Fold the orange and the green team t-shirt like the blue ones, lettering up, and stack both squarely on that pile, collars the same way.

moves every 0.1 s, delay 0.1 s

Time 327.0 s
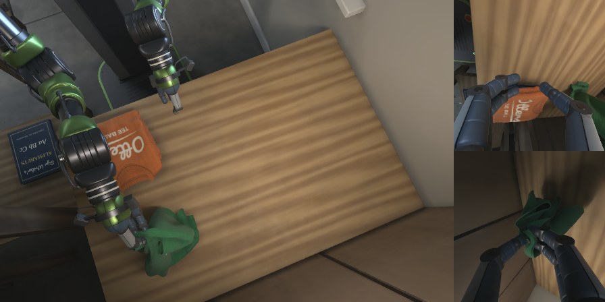C578 R452669236526580446474559576000t500492646i512506648m488506647e383675338 L463702326495595470554477419032t500525646i512476647m488476646e444695431

R502473516495500497500 L548498488498498503500
R502474516494500497500 L550499487498498503500
R502474516494500497500 L551499487498497503500
R502475516494500497500 L553499486498497503500
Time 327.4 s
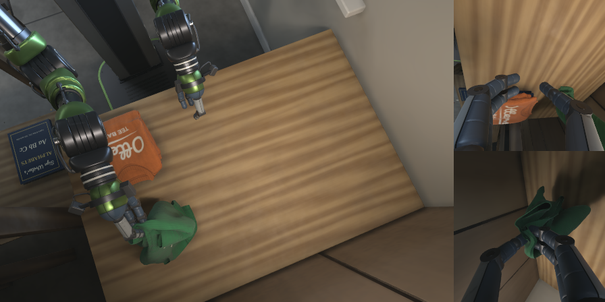C578 R453660241528576442476564573000t500492646i512506648m488506647e384676340 L479702322492594468557478421032t500525646i512476647m488476646e447694423

R501476516494500497500 L555499486498497503500
R501478515495500497500 L554499486498498503500
R500484511496500498500 L539499490
L522498495
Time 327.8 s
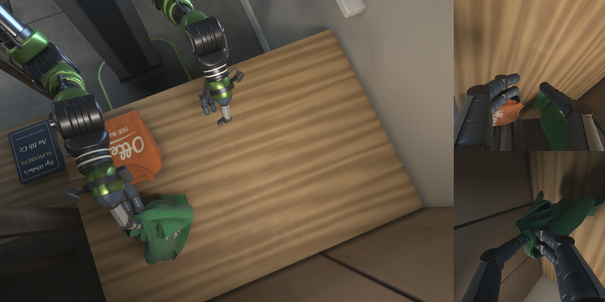C578 R454653246531572437478569569000t500492646i512506648m488506647e384677342 L496702317489593466560479423032t500525646i512476647m488476646e453693415

hold
hold
hold
hold
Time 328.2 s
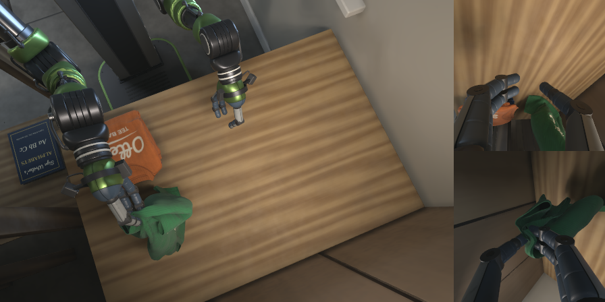C578 R454652247531571436479570568000t500492646i512506648m488506647e384677343 L500701316489593466560479423032t500525646i512476647m488476646e454693414

R499499501
hold
L498500500
hold
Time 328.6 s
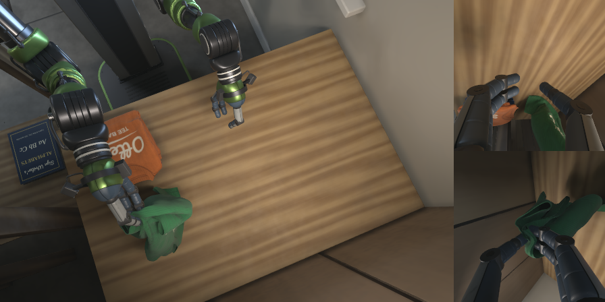C578 R454652247531571436479570568000t500492646i512506648m488506647e384677343 L500701316489593466560478423032t500525646i512476647m488476646e454693414

hold
L498499501
hold
hold
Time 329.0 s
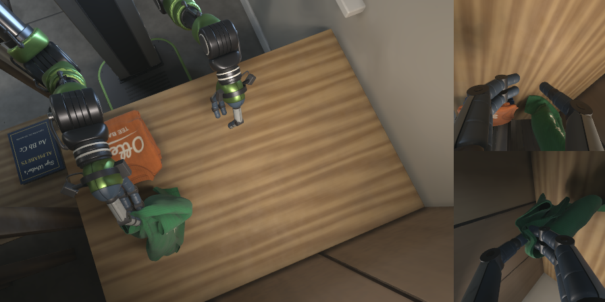C578 R454651247531571436479570568000t500492646i512506648m488506647e384677343 L499702316489593466560478423032t500525646i512476647m488476646e454693414

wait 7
R499498501 L499498501
R499494501e501494499 L499494501e501495498
R499488501e501488499 L499488501e501489498
R499480501e500481499 L499481500e501481499
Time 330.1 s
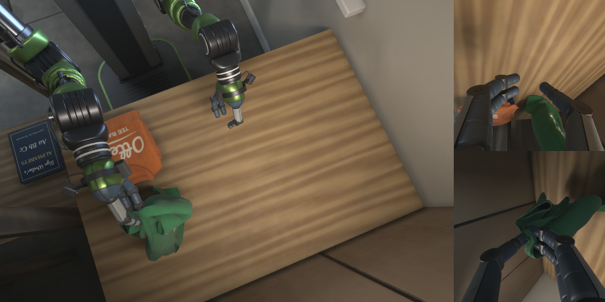C578 R454651247531571436479570568000t500492646i512506648m488506647e384676343 L499701316489593466560479423032t500525646i512476647m488476646e454692414

R499474501e501475499 L499474501e501475498
R498468501e502471498 L499468501e502472497
R498466501e502469497 L499466501e502471496
R499467501e502470498 L499467500e502471497
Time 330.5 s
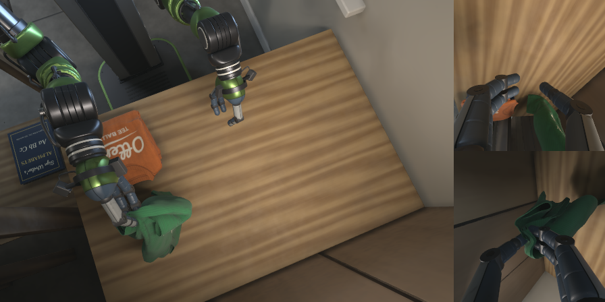C578 R454643247531571436479570568000t500492646i512506648m488506647e384667342 L499693316489593466560479423032t500525646i512476647m488476646e454683414

R499470501e501471499 L499470500e502471498
R499471501e501471499 L499471500e501471498
R499471501e500471499 L499471501e501471499
R499470501e501471499 L499470501e501471499
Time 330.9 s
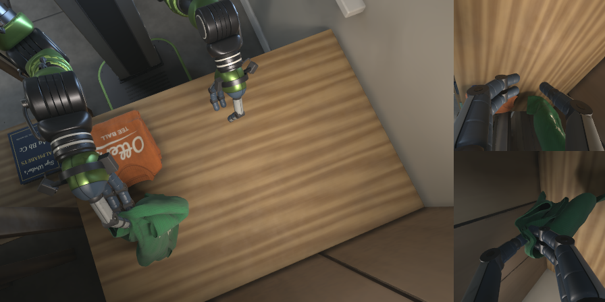C578 R454633247531571436479570568000t500492646i512506648m488506647e385658342 L499683316489593466560479423032t500525646i512476647m488476646e454674413

R499471501e500471499 L499471501e501471499
R499471501e500471499 L499471501e501471499
R499471501e500471499 L499471501e501471499
R499471501e500471499 L499471501e501471499
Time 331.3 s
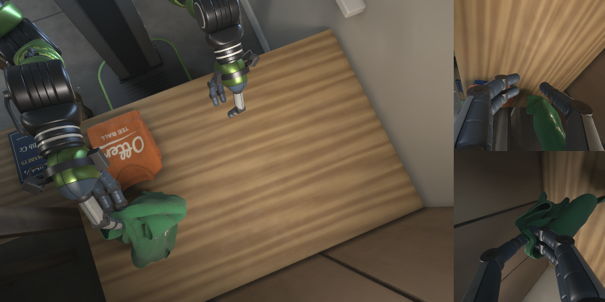C578 R454624247531571436479570568000t500492646i512506648m488506647e385649342 L499674316489593466560478423032t500525646i512476647m488476646e454665414

R498471501e500471499 L499472501e501471499
R498471501e500471499 L499471501e501471499
R498471501e500471499 L499471501e501471499
R499470501e501471499 L499470501e501471498
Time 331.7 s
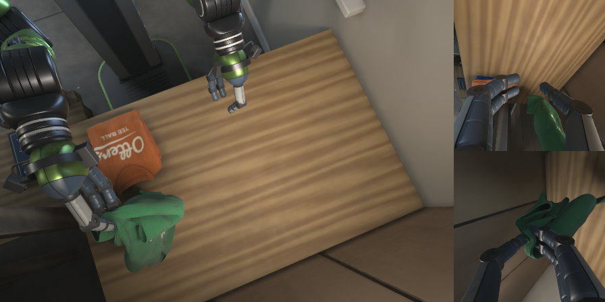C578 R454614247531571436479570568000t500492646i512506648m488506647e385640342 L499665316489593466560479423032t500525646i512476647m488476646e454656414

R499471501e501471499 L499471501e501472498
R499472501e500472499 L499472501e501472499
R499475501e499473500 L499475501e500472500
R499480501e498476501 L499480501e499474501
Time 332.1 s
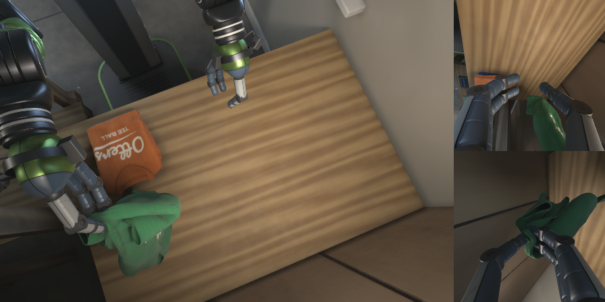C578 R454605247531571436479570568000t500492646i512506648m488506647e385631342 L499655316489593466560478423032t500525646i512476647m488476646e454647414

R499487501e498483501 L499487501e500482501
hold
hold
hold
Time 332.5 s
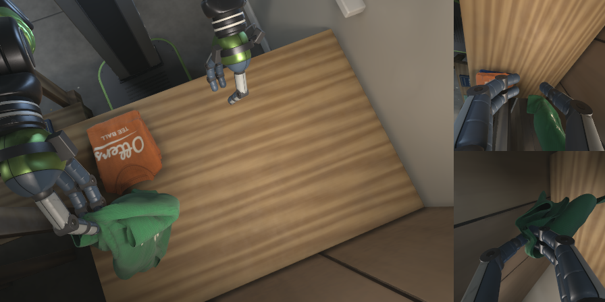C578 R454602247531571436479570568000t500492646i512506648m488506647e384627343 L499652316489593466560478423032t500525646i512476647m488476646e454643414

hold
hold
hold
hold
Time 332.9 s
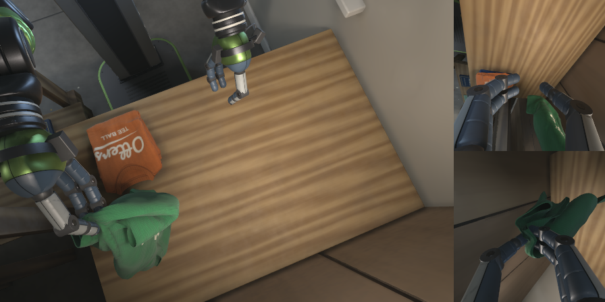C578 R454602247531571436479570568000t500492646i512506648m488506647e384627343 L499652316489593466560478423032t500525646i512476647m488476646e454643414

hold
hold
hold
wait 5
B501502500
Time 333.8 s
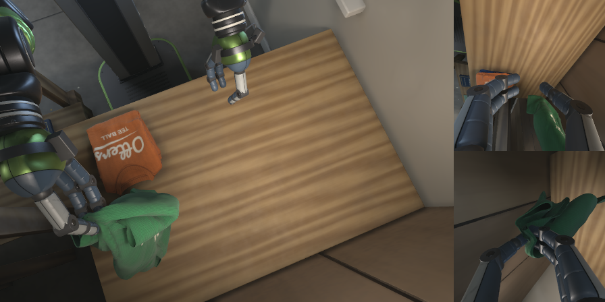C578 R454602247531571436479570568000t500492646i512506648m488506647e384627343 L499651316489593466560478423032t500525646i512476647m488476646e454643414

B502509500
R499499501 B504520500
L502500501 B507531500
B510541501
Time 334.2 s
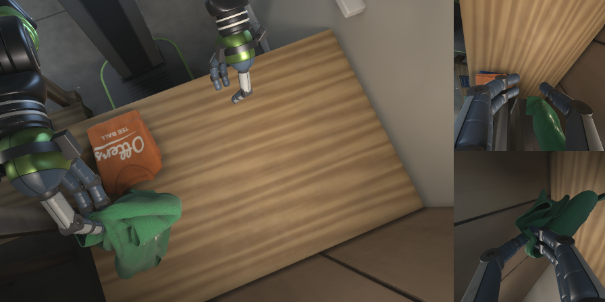C578 R459602248531571437479570568000t500492646i512506648m488506647e391627344 L504651317490593466560478423032t500525646i512476647m488476646e461643416

B512549501
B513556501
B514560501
B514563501
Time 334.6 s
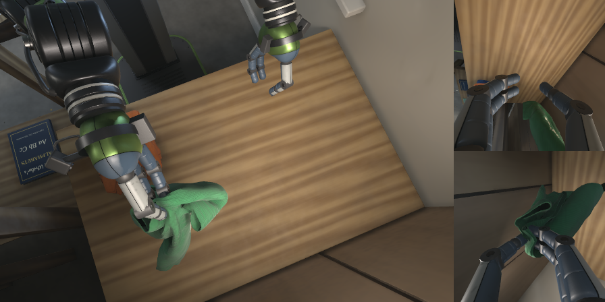C578 R484602253531571437478570568000t500492646i512506648m488506647e413627349 L529652323489593466560479423032t500525646i512476647m488476646e483643421

B514564501
B514563501
B514560501
B513555501
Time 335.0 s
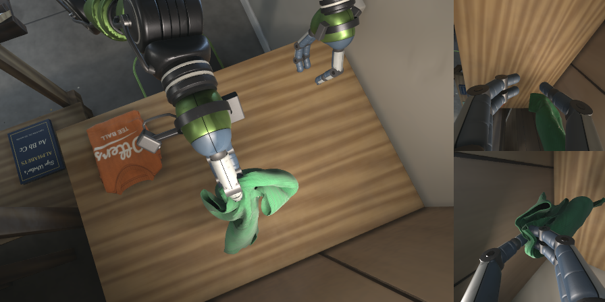C578 R510601260531571437478570568000t500492646i512506648m488506647e439627356 L555651330489593465560478423032t500525646i512476647m488476646e508643428

B512549501
L497499500500500500500 B510542501
L495498500 B507532500
B505522500
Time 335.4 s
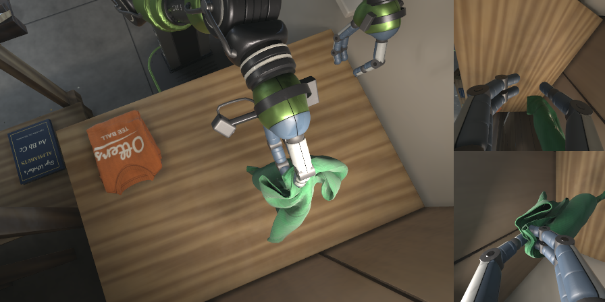C578 R529602264531571437478570568000t500492646i512506648m488506647e457627360 L574652334489593465561479423032t500525646i512476647m488476646e526643432

B502511500
hold
hold
hold
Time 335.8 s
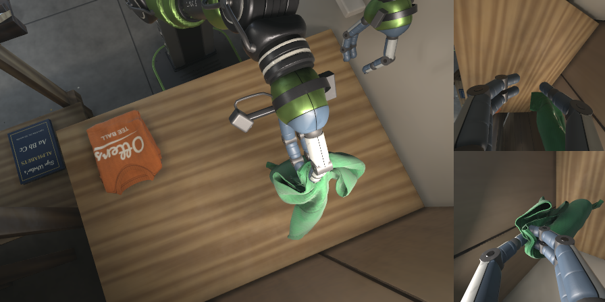C578 R530602265531571437478570568000t500492646i512506648m488506647e459627361 L575651335489593465561479423032t500525646i512476647m488476646e529643433

hold
hold
hold
hold
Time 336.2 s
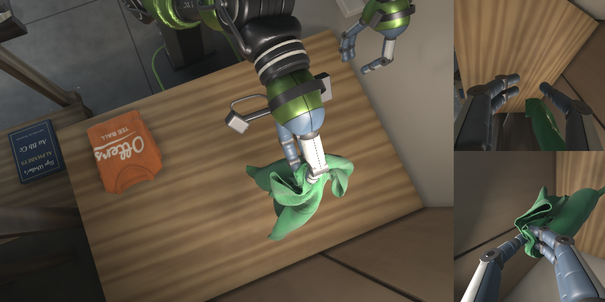C578 R530602265531571437478570568000t500492646i512506648m488506647e460627361 L575652335489593466561479423032t500525646i512476647m488476646e529643433

hold
hold
hold
hold
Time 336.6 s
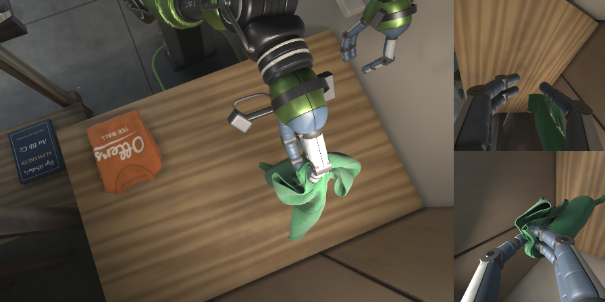C578 R530601265531571437478570568000t500492646i512506648m488506647e460627361 L575651335489593465561479423032t500525646i512476647m488476646e529643433

hold
hold
hold
hold
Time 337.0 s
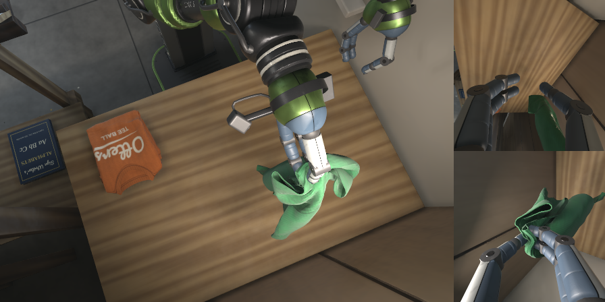C578 R530602265531571437478570568000t500492646i512506648m488506647e460627361 L575652335489593465561479423032t500525646i512476647m488476646e529643433

hold
hold
hold
hold
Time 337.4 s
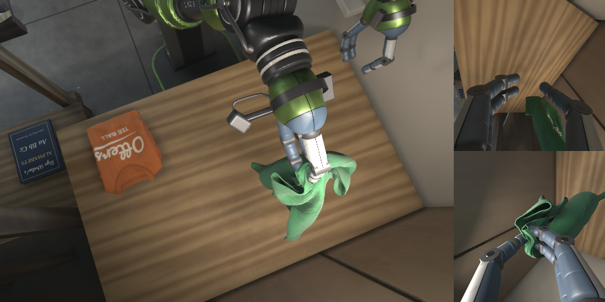C578 R530602265531571437478570568000t500492646i512506648m488506647e460627361 L575651335489593465561479423032t500525646i512476647m488476646e529643433

hold
hold
hold
hold
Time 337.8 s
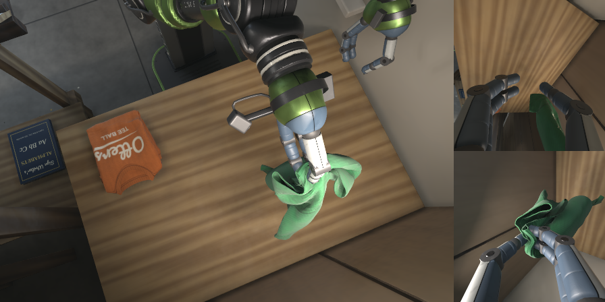C578 R530602265531571437478570568000t500492646i512506648m488506647e460627361 L575652335489593465561479423032t500525646i512476647m488476646e529643433

hold
hold
hold
hold
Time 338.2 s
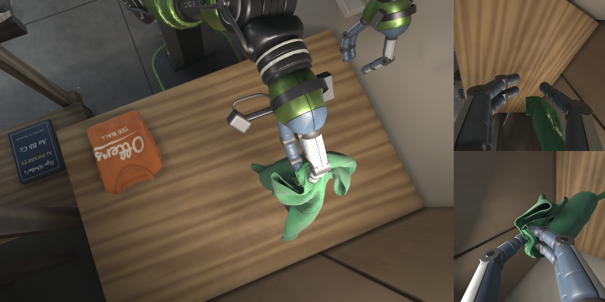C578 R530602265531571437478570568000t500492646i512506648m488506647e460627361 L575651335489593465561479423032t500525646i512476647m488476646e529643433

hold
hold
hold
hold
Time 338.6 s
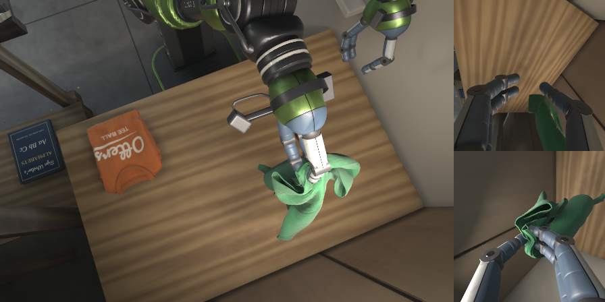C578 R530602265531571437478570568000t500492646i512506648m488506647e460627361 L575651335489593465561479423032t500525646i512476647m488476646e529643433

hold
hold
hold
hold
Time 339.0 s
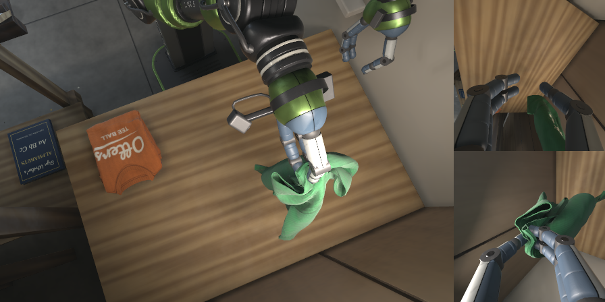C578 R530602265531571437478570568000t500492646i512506648m488506647e460627361 L575651335489593465561479423032t500525646i512476647m488476646e529643433

hold
hold
hold
hold
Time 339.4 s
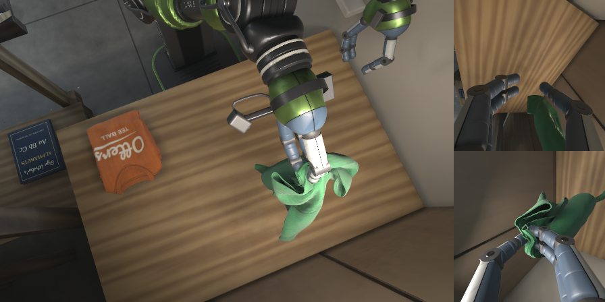C578 R530602265531571437478570568000t500492646i512506648m488506647e460627361 L575651335489593465561479423032t500525646i512476647m488476646e529643433

hold
hold
hold
hold
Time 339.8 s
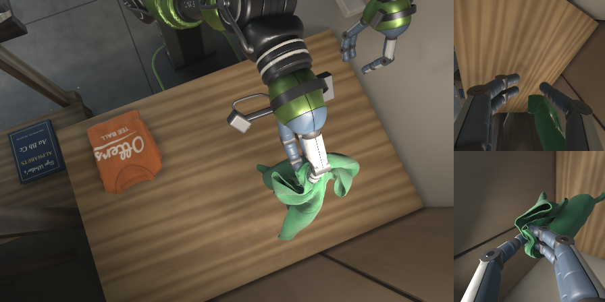C578 R530602265531571437478570568000t500492646i512506648m488506647e460627361 L575651335489593465561479423032t500525646i512476647m488476646e529643433

hold
hold
hold
hold
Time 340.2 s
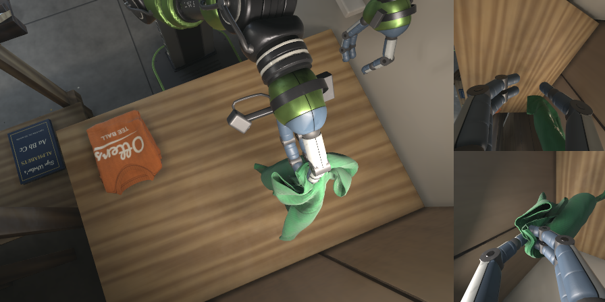C578 R530602265531571437478570568000t500492646i512506648m488506647e460627361 L575651335489593465561479423032t500525646i512476647m488476646e529643433

hold
hold
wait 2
R499501501 L499501501
R499506501e500506499 L499506501e501507499
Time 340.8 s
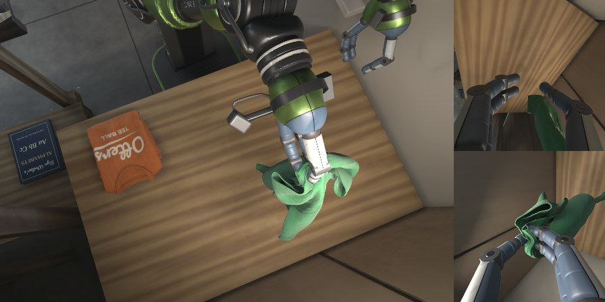C578 R530602265531571437478570568000t500492646i512506648m488506647e460627361 L575651335489593465561479423032t500525646i512476647m488476646e529643433

R499514501e501514499 L499514501e501514499
R498522501e500522499 L499522501e501522499
R499529501e499527500 L499529501e500526500
R499532501e498529501 L499532501e499528501
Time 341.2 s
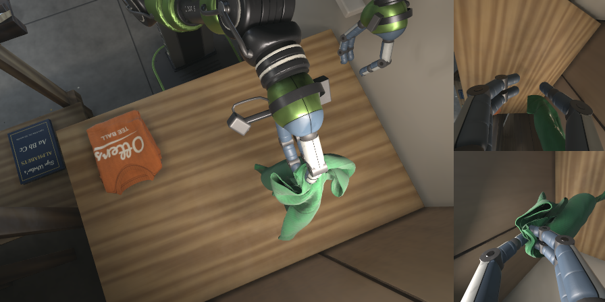C578 R530607265531571437478570568000t500492646i512506648m488506647e459633361 L575656335489593465561479423032t500525646i512476647m488476646e529648433

R499531501e499529501 L499531501e500528500
R498528501e500528500 L499529501e500528499
R498527501e500527499 L499527501e501528499
R498526501e501527499 L499527501e501528498
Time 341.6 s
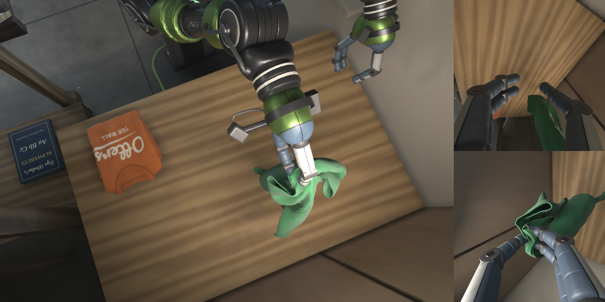C578 R530617265531571437478570568000t500492646i512506648m488506647e459642361 L575667335489593466561479423032t500525646i512476647m488476646e529657434

R499526501e501527499 L499526500e501528498
R499527501e501527499 L499527500e501528498
R499527501e501527499 L499526500e501528498
R499527501e501527499 L499527501e501528499
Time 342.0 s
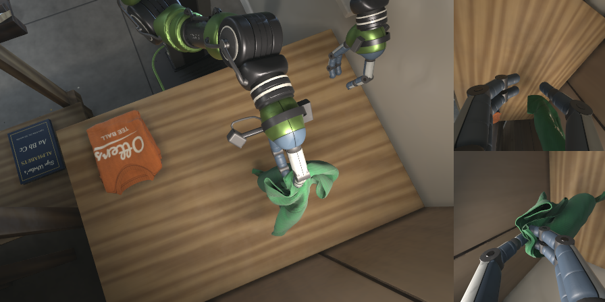C578 R530626265531571437478570568000t500492646i512506648m488506647e459651361 L575676335489593465561479423032t500525646i512476647m488476646e529666433

R499527501e501527499 L499527501e501528499
R499524501e501526498 L499524501e501528498
R499519501e503524497 L499519501e502526496
hold
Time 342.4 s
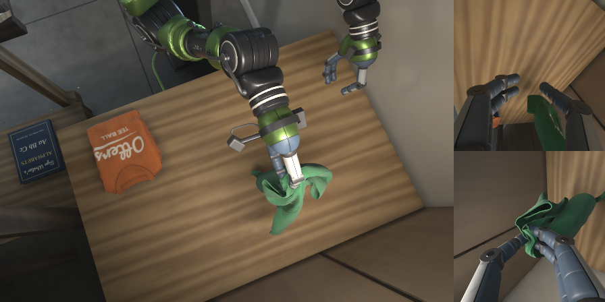C578 R530635265531571437478570568000t500492646i512506648m488506647e459660361 L575684335489593465561479423032t500525646i512476647m488476646e529675433

hold
hold
hold
hold
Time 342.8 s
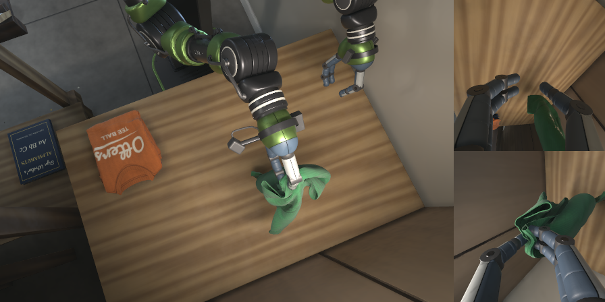C578 R530636265531571437478570568000t500492646i512506648m488506647e460662361 L575686335489593465561479423032t500525646i512476647m488476646e529678433

hold
hold
hold
hold
hold
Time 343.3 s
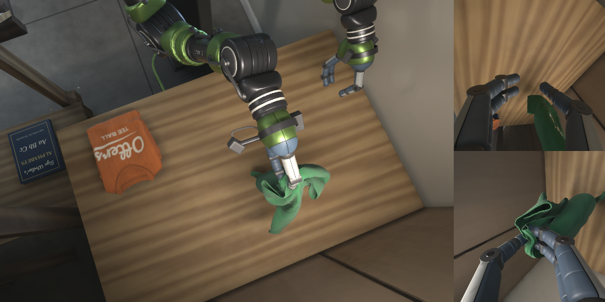C578 R530636265531571437478570568000t500492646i512506648m488506647e460662361 L575686335489593465561479423032t500525646i512476647m488476646e529678433

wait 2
R484500505501500500500 L498499509501499499500
R469500509502500501500 L497498516503498499500
R458501512504501501500 L496497523504497499500
R456501513504501501500 L496496525505497499500
R460502513504501501500 L496496526505497499500
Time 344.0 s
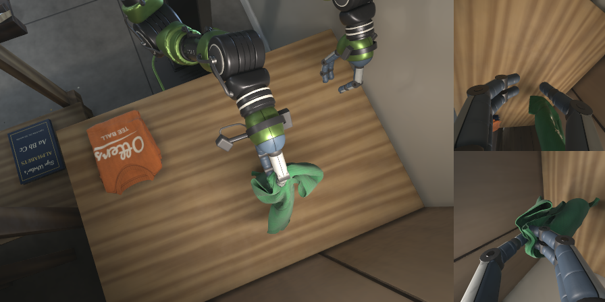C578 R522637268531573438478568569000t500492646i512506648m488506647e455665362 L575686340491594468562480424032t500525646i512476647m488476646e527678435

R464504512504501502500 L497497525505498498500
R470505512504500502500 L497497524505498498500
R474505512504501502500 L497497524505498498500
R480506513504500502500 L497497524505497499500
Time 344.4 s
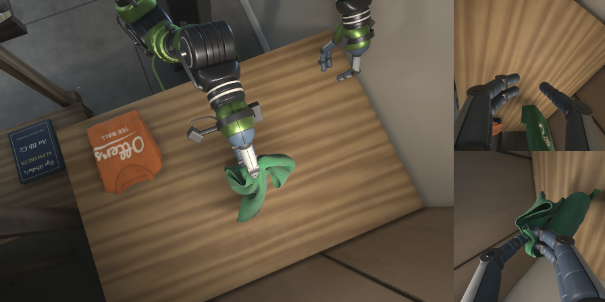C578 R510638271529576441477565573000t500492646i512506648m488506647e450668364 L574685347493596473564483425032t500525646i512476647m488476646e525679439

R483507513505501502500 L497497524505497499500
R489508513505500502500 L497497522505497499500
R493511512505500502500 L497497521505497498500
R497515512505499503500 L497498520505497498500
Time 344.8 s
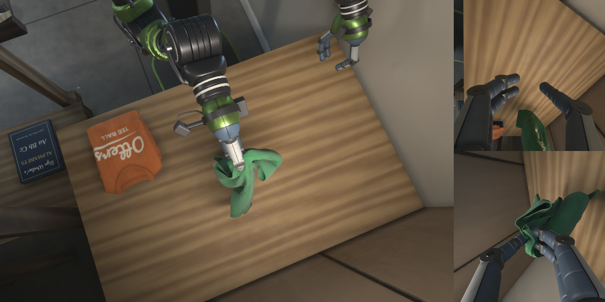C578 R505641275527579445476561576000t500492646i512506648m488506647e448669366 L573684355495597478566486426032t500525646i512476647m488476646e524679441

R500519512505499503500 L497497519504497498500
R502521512506499504500 L498497518504497499500
R504523511506500503500 L498497517505497499500
R506523509505499503500 L498498516505497499500
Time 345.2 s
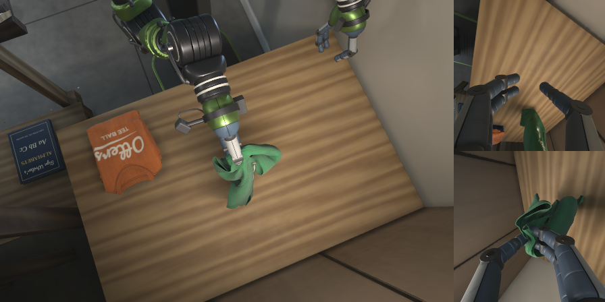C578 R506647279524583450473555579000t500492646i512506648m488506647e447670368 L572684361498598482568489428032t500525646i512476647m488476646e522679443

R508525509504499503500 L498498514505497498500
R511526509504499503500 L498498512505497498500
R513527509504499502500 L498498511505498498500
R515528510504499502500 L498498509505498499500
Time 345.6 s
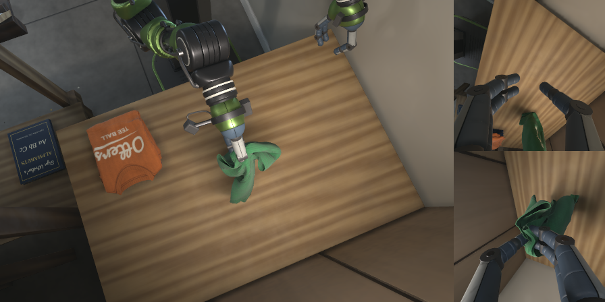C578 R508655282522586455471550581000t500492646i512506648m488506647e446671371 L572683365500599488570491430032t500525646i512476647m488476646e522679444

R517530510503499502500 L498499508505497499500
R518530511503499502500 L499499505504497499500
R519530511503499502500 L499499504504497498500
R519529511504498502500
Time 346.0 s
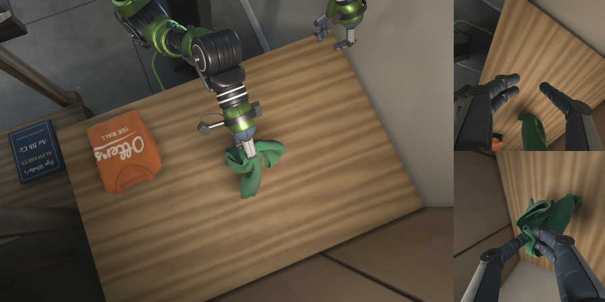C578 R514665285520589458469546583000t500492646i512506648m488506647e446672374 L572683368501600493572494431032t500525646i512476647m488476646e522679443

R519529511504498502500 L498499502502499499500
R519528511503498502500
R519528511503499502500
R520527512503499502500
